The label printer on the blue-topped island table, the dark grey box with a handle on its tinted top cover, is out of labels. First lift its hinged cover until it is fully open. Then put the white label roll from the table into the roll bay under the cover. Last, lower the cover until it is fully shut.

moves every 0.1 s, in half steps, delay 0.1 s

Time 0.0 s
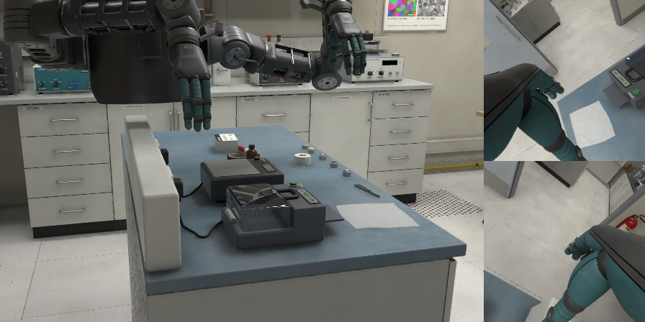C516 R478553499500600501524501403096t515488623i521606624m504606625r487607622e383510547 L562538591499600500477499597096t515512623i521394624m504394625r487393622e567550680

hold
Rm500498500
Ri498500500m500481499r500489501
Ri496500500m500456485r500458494
Ri495500500m502445462r502437467
Rm502459456r503449447
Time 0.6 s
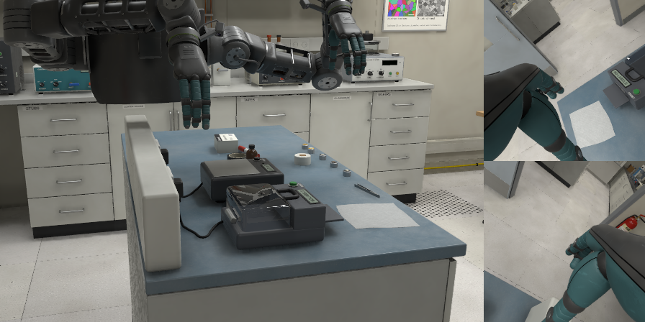C516 R478553499500600501524501403086t515488623i518605624m504572617r487577620e383510547 L562538591499600500477499597096t515512623i521394624m504394625r487393622e567550680

Ri498500500m502482469r502478457
Rr501496479
Rm500499494r500499493
Rm500500495r500500495
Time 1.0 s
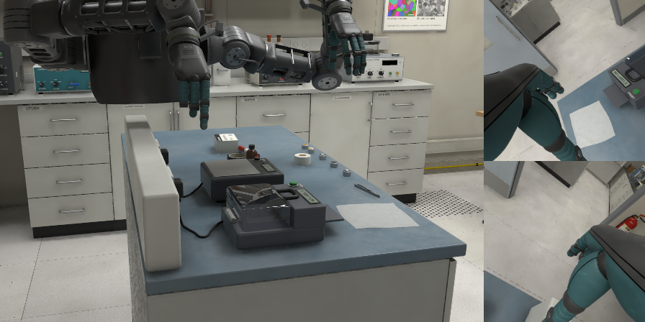C516 R478553499500600501524501403071t515488623i516605624m506543579r490540570e383510547 L562538591499600500477499597096t515512623i521394624m504394625r487393622e567550680

B500498506
B500494521
B500489539
B500486553
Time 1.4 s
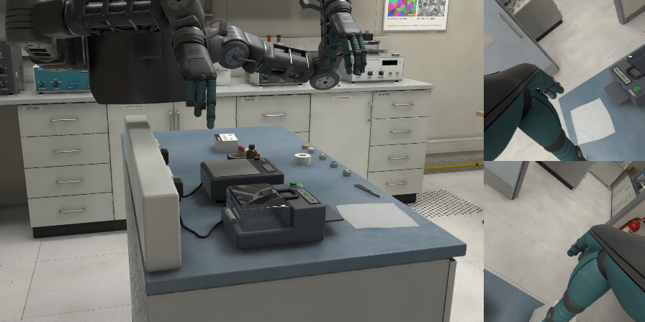C516 R483553500500600501527501404072t515488623i515605624m506544574r490540566e385510546 L562538596499600500473499596096t515512623i521394624m504394625r487393622e565550683

B499485556
B498487550
B499491534
B500496515
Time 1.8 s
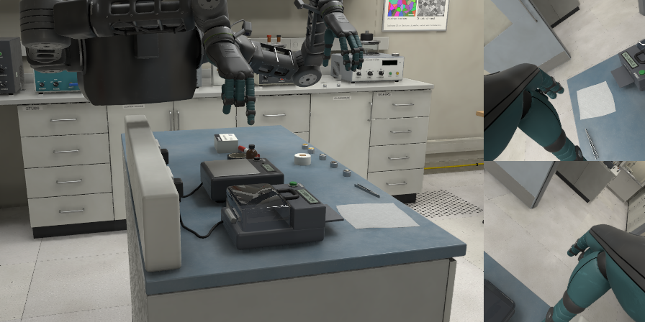C516 R499553509500600501542501409072t515488623i515605624m506544574r490540566e396510539 L563538615499600500459500591096t515512623i521394624m504394625r487393622e553550702

hold
hold
hold
hold
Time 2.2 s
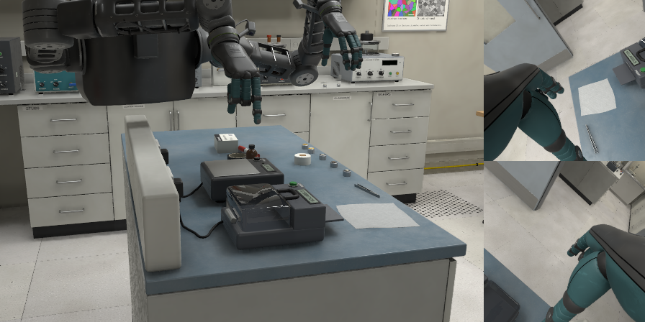C516 R500553510500600501543501410072t515488623i515605624m506544574r490540566e397510538 L563538617499600500458500591096t515512623i521394624m504394625r487393622e551550705

hold
Le502510493
Le504520482
Le505524477
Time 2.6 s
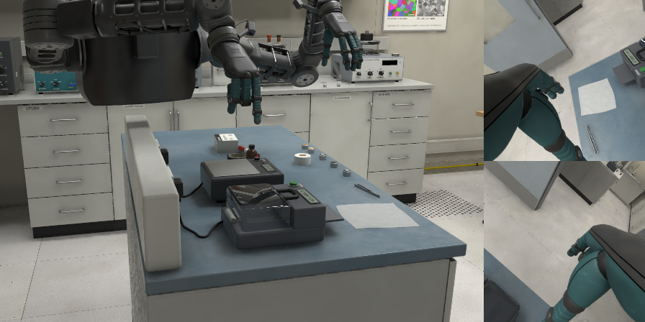C516 R500553509500600501543501410072t515488623i515605624m506544574r490540566e397510538 L563538617499600500458499591096t515512623i521394624m504394625r487393622e551550704

Le504524475
Le504524475
Le505524471
Le504526469
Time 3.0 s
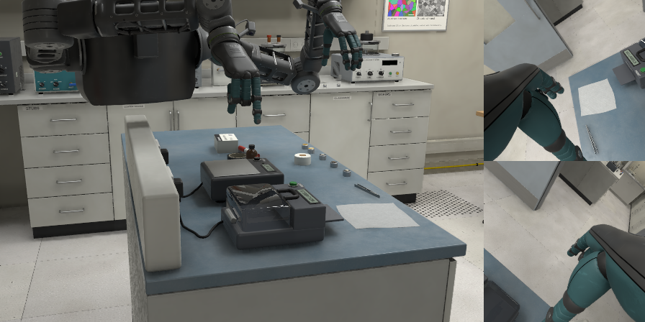C516 R500553509500600501543501410072t515488623i515605624m506544574r490540566e397510538 L563538617499600500458500591096t515512623i521394624m504394625r487393622e552555699

Le504526467
hold
Le502508487
hold
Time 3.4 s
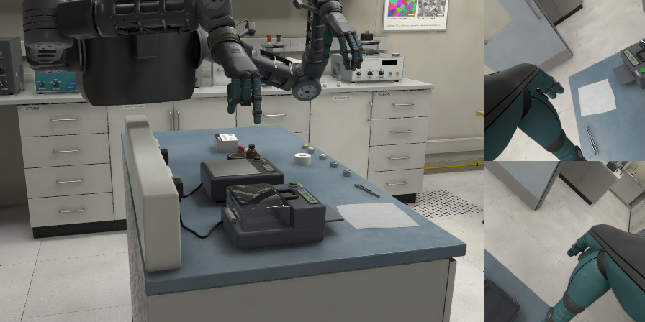C516 R500553509500600501543501410072t515488623i515605624m506544574r490540566e397510538 L563538616499600500458500591096t515512623i521394624m504394625r487393622e553560694

hold
hold
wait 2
R503502503502500499500
R508504510507500496500
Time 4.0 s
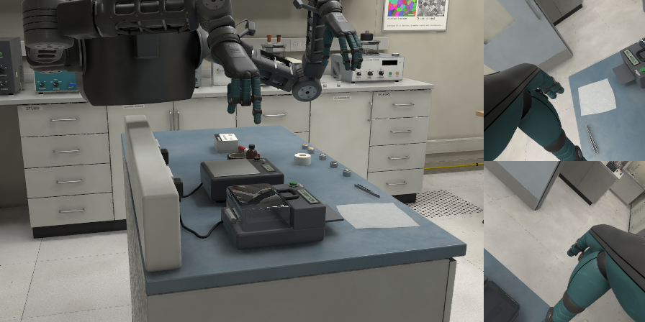C516 R500553509500600501543501410072t515488623i515605624m506544574r490540566e397510538 L563538617499600500458499591096t515512623i521394624m504394625r487393622e553561693

R513508519511500490500e497500499
R518510523515500487500e497498499
R523512532520500485500e502500499
R529514541527502480500e499504498
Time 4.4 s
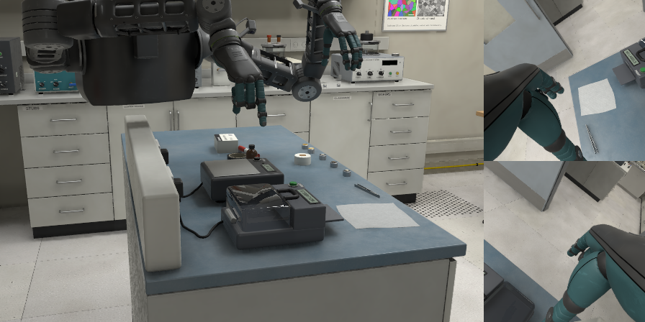C516 R503554514507599510543506410072t515488623i515605624m506544574r490540566e397510538 L563538617499600500458499591096t515512623i521394624m504394625r487393622e553561693

R534514550532504477500e499504498
R536510556538506475500e495506497
R539504561543508471500e497506497
R543498566549510469500e497508497
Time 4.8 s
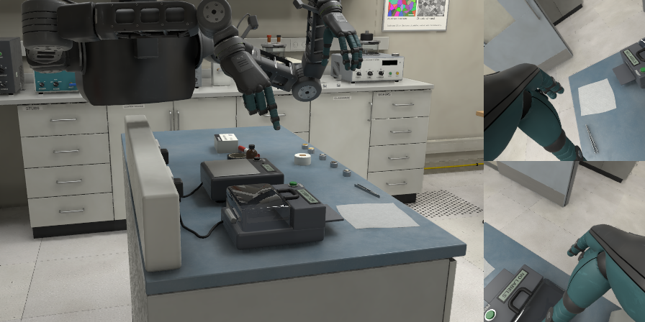C516 R511556526524591533542521412072t515488623i515605624m506544574r490540566e397511537 L563538617499600500458500591096t515512623i521394624m504394625r487393622e553561693

R544492569555512469500e495508497
R544484569561516467500e497508497
R543472566567522467500e492508496
R543462559573526467500e494510496
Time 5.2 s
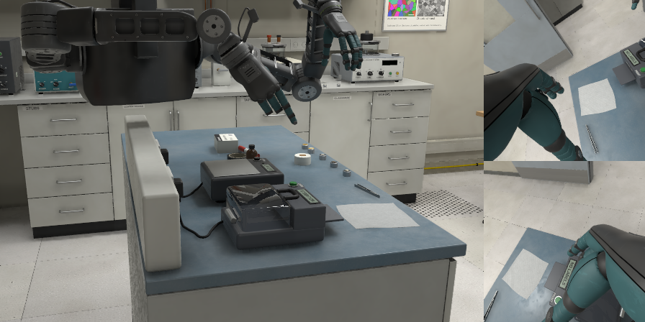C516 R522553542548563561541546421072t515488623i515605624m506544574r490540566e396512537 L563538617499600500458500591096t515512623i521394624m504394625r487393622e553561693

R541454547578530468500e494510496
R539448535583532470500e492512496
R536444519588536473500e492514496
R532442500593540475500e494514496 L500498500
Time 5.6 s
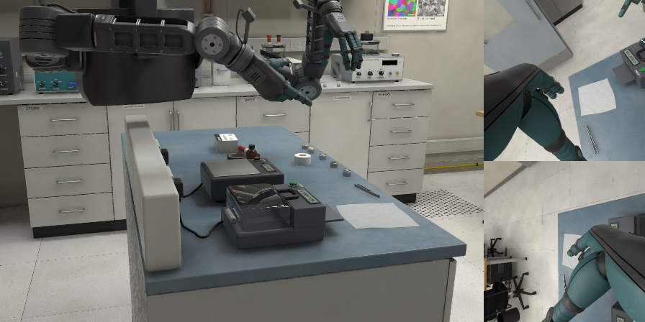C516 R531540551571510569539576448072t515488623i515605624m506544574r490540566e395514536 L563538617499600500458500591096t515512623i521394624m504394625r487393622e553561693

R525448479596544478500e494512496
R520458459599548479500e492510496
R514472441602550483500e492512496
R504488425602554485500
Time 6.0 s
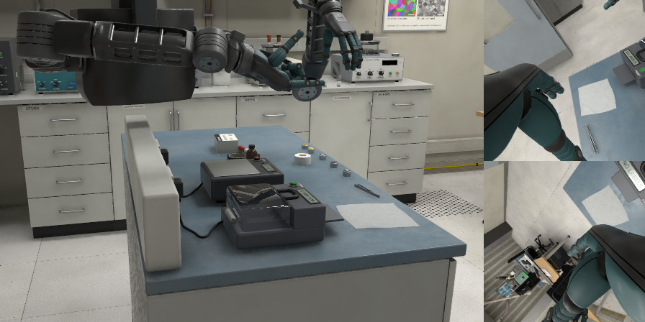C516 R537528544587461530542590496072t515488623i515605624m506544574r490540566e394516535 L563538617499600500458500591096t515512623i521394624m504394625r487393622e553560693

R494510413604556488500
R484530408602558491500
R473552408603560493500
R462570413601564493500e495512497
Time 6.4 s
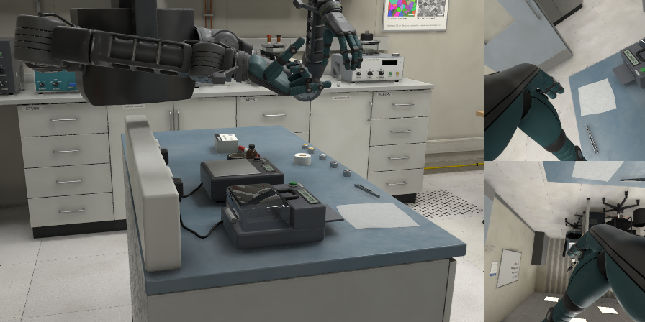C516 R535532523582458461556573539072t515488623i515605624m506544574r490540566e393519535 L563538617499600500458500591096t515512623i521394624m504394625r487393622e553560693

R455586422602566495500e499516498
R450594439604568495500e506514500
R448594458603570493500e511506502
R452586482599570488500e514504504
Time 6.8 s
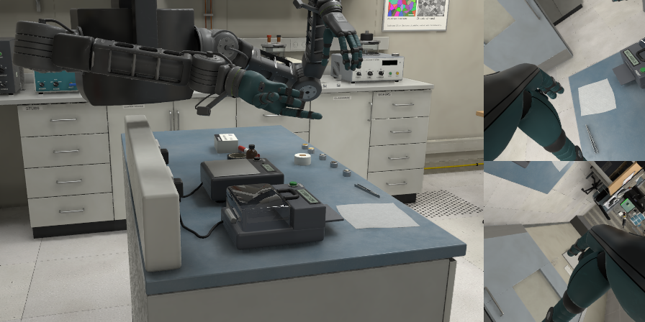C516 R524552506548506413581535547072t515488623i515605624m506544574r490540566e393521534 L563538617499600500458500591096t515512623i521394624m504394625r487393622e553560693

R462570500594568483500e519498506
R475552515587564481500e522500508
R487536523576560481500e524500509
R496526531567556480500e527498510
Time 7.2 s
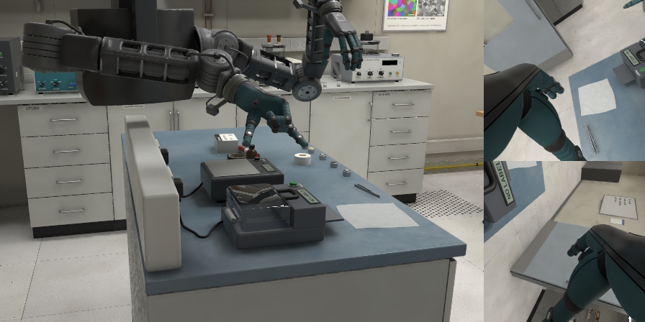C516 R515568507510561421599503515072t515488623i515605624m506544574r490540566e397522535 L563538617499600500458500591096t515512623i521394624m504394625r487393622e553561693

R501516534561552480500e527494510
R505508534557548481500e522496509
R510502535551546483500e520498510
R510502535545544483500e522498509
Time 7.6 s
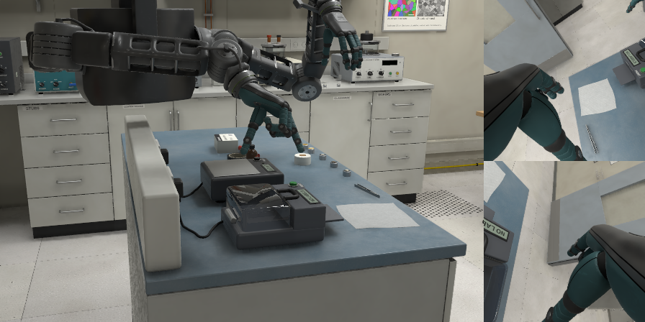C516 R515572515497589454597491476072t515488623i515605624m506544574r490540566e402521537 L563538617499600500458500591096t515512623i521394624m504394625r487393622e553560693

R511500534539540485500e522498509
R510496530534534489500e520502508
R510496528530530490500e515498508
R508496525527528491500
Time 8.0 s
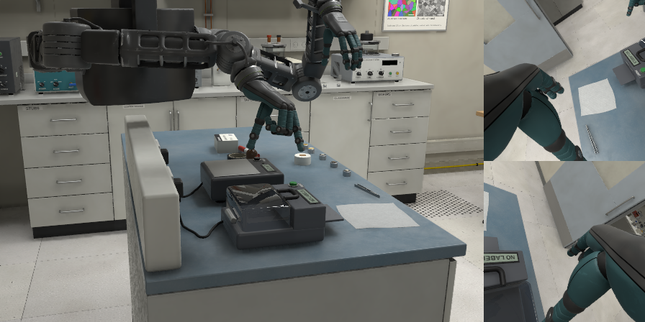C516 R517572524496598481585493448072t515488623i515605624m506544574r490540566e406521539 L563538616499600500458500591096t515512623i521394624m504394625r487393622e553560693

R507496521523524492500
R506496517518518496500
R504498513514514497500e506496504
R503498509509510497500
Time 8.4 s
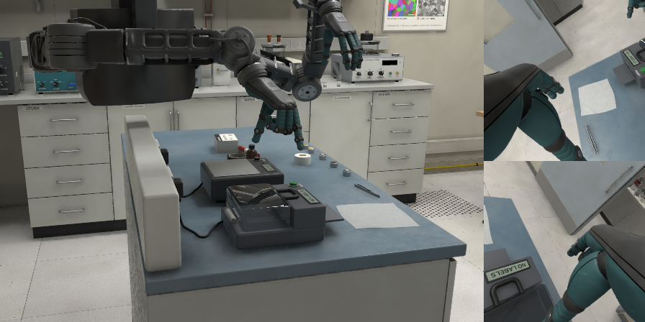C516 R519571528499600497575499434072t515488623i515605624m506544574r490540566e408522540 L563538617499600500458499591096t515512623i521394624m504394625r487393622e553560693

hold
R501500502502502499500
hold
hold
